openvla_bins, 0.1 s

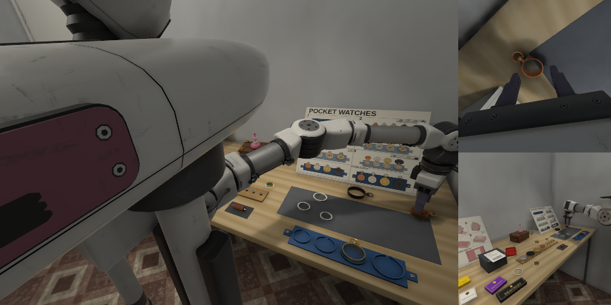R 598 156 650, 11 89 45, -80 35 -49, 54. Base. Camera 548, -11 -89 -45

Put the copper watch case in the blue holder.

128 128 128 128 128 128 125 128 128 128
